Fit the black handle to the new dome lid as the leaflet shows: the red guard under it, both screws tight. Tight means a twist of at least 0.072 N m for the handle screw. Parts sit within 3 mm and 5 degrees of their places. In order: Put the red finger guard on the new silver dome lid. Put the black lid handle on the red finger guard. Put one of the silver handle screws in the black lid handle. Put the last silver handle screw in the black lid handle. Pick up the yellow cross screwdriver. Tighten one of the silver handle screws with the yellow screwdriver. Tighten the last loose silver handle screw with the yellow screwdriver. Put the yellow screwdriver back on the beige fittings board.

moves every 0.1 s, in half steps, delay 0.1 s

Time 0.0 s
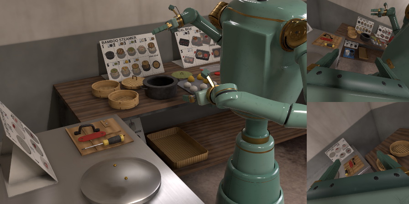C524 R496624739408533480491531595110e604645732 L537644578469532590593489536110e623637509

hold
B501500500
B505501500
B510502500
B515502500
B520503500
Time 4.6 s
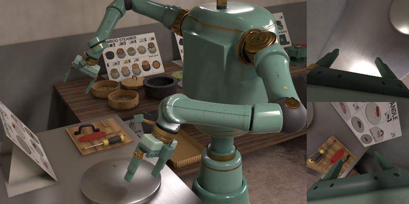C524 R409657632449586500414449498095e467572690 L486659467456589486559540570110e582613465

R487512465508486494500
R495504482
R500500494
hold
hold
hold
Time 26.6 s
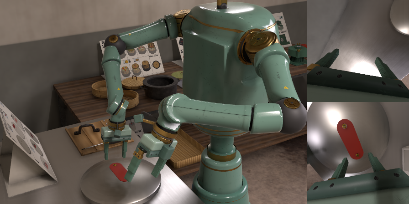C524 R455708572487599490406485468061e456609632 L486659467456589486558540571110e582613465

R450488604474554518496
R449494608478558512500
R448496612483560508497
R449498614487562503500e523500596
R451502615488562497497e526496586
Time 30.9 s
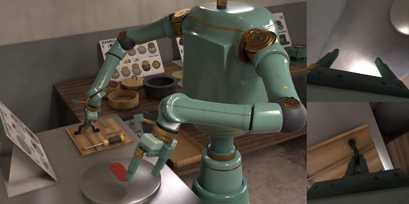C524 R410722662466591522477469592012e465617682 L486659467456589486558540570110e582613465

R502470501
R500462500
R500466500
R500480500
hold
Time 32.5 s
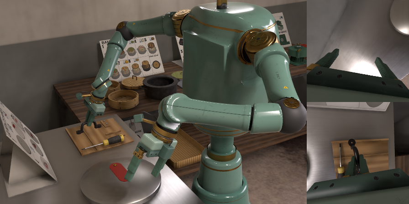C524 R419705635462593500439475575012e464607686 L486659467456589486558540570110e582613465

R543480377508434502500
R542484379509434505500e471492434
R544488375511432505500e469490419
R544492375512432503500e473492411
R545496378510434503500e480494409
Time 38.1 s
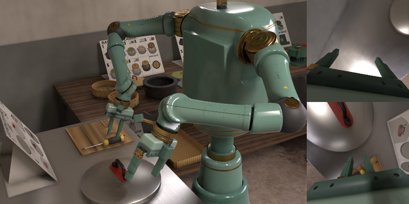C524 R451700604470594482407467482029e456603668 L486659467456589486558540571110e582613465

R469516624502540501500
R468516622502540501497e545506583
R471516618502540499500e547504576
R471518618501538496500e544496564
R473522619499536489500e539492553
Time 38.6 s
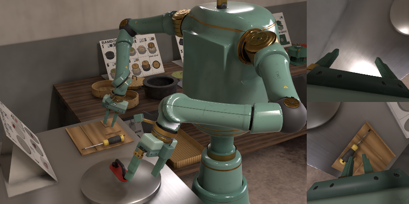C524 R442705637467594496407468518026e467605693 L486659467456588486558540570110e582613465

R476526616497534482500e534488543
R478528614497534474500
R482532609497530468500 L500500500
R484534593496526470500
R485532575497520474500
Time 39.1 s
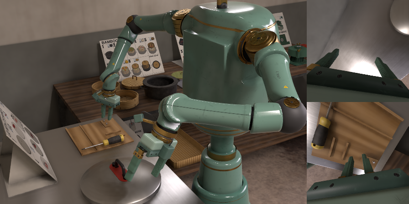C524 R435713668488599501412489546026e475603702 L486659467456588486558540570110e582613465

R490524549497514482500
R496516530498508491500
R498508514501504496500
hold
hold
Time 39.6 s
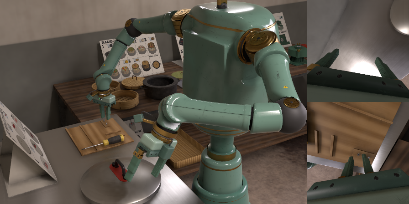C524 R433719678500600500416500555026e473607700 L486659467456589486558540570110e582613465

hold
R502508501500500500503
R501516502500500500497
R498526501
R498532499500500500497
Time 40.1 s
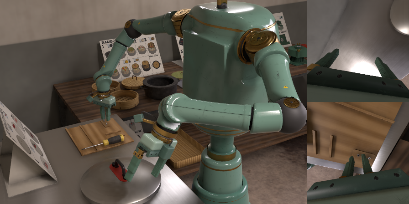C524 R433721678500600500416500555023e473608699 L486659467456589486558540570110e582613465

R500528500
R500522500499500502497
R499514502
R500508500
hold
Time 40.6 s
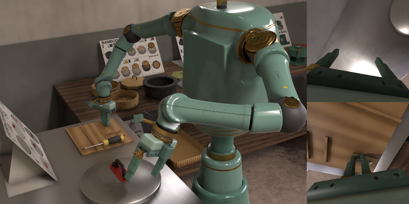C524 R433728678500600500416500555017e471613695 L486659467456589486558540570110e582613465

hold
R500498500500500500497
hold
R502500501500500500497
hold
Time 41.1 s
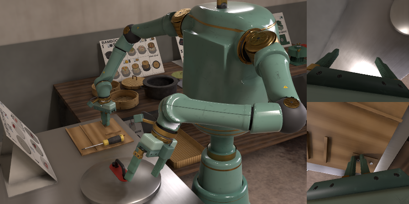C524 R433728678500600500416500555011e471613695 L486659467456589486558540570110e582613465

R499498502500500500497
R499498502
hold
hold
R501488498
R501474498
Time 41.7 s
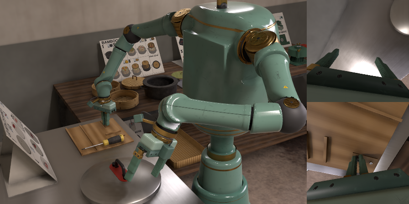C524 R433728678500600500416500555009e471613695 L486659467456589486558540570110e582613465

R502470501
R502472501
R502482501
hold
hold
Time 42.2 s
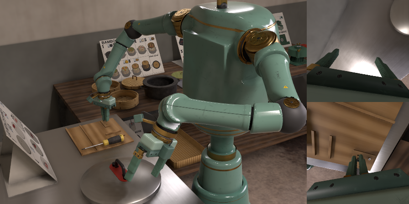C524 R433721678500600500416500555009e473609699 L486659467456589486558540570110e582613466

R500500500
R499500498
R497496487501498502500
R493490473502494507500
R487486451502490515500
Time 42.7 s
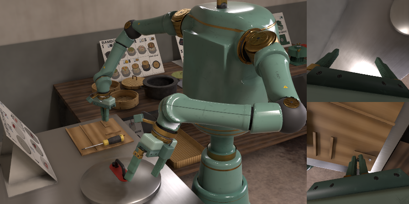C524 R432721676498600500416498554009e473608698 L486659467456589486558540570110e582613465

R481482428504488522500
R475478404504484530500
R473478389502478536500
R476478379499476533500
R480480378499474527500
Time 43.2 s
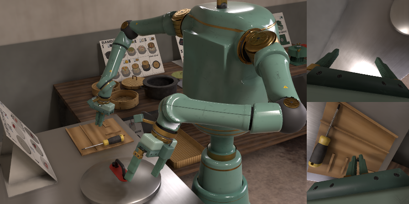C524 R427715652473596500412475540009e469608694 L486659467456589486558540570110e582613465

R487482378499472518500
R493484377497470510500
R500486375499470504500
R506486377499470502500
R511486379499470502500e474502424
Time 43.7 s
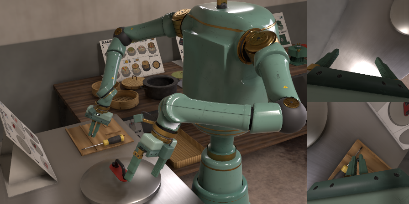C524 R425711618463592490408465516009e461612678 L486659467456589486558540570110e582613465

R520488379499468502500e477500421
R526488378499468502500e483502420
R533488383500470500500e489502422
R541488383500470500500e492502417
R548492389501472496500
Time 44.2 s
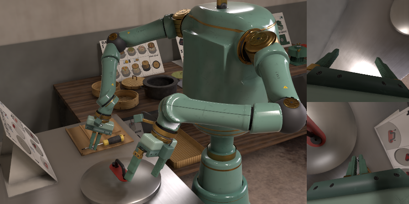C524 R432708584467592479408464488009e456613656 L486659467456589486558540570110e582613465

R557494394507472490500
R565494396513472483500
R569500403521476479500
R573504410526478474500
R569506424526482474500
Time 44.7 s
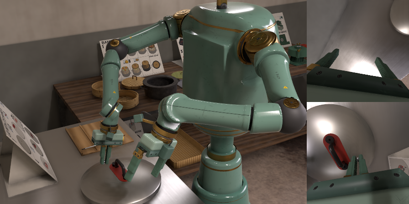C524 R449708556485598485410480461009e458613629 L486659467456589486558540570110e582613465

R562508436522484479500
R543508458514488487500
R528506475508494492500
R513504489
R505502497
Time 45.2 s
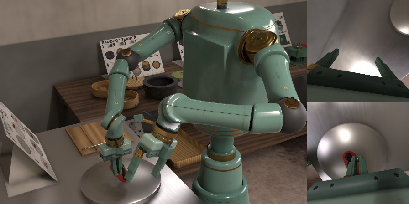C524 R461710543501600500413501450009e470617606 L486659467456589486558540570110e582613465

hold
hold
hold
R505500504
R512502508
R520504512
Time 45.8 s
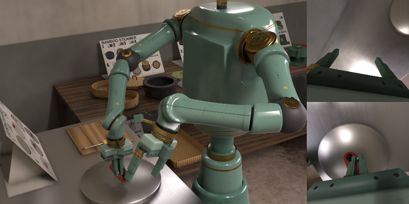C524 R462710544500600500413500450009e470618606 L486659467456589486558540570110e582613465

R527506516500502500500
R527508516
R521510512
R512512508
R507512504
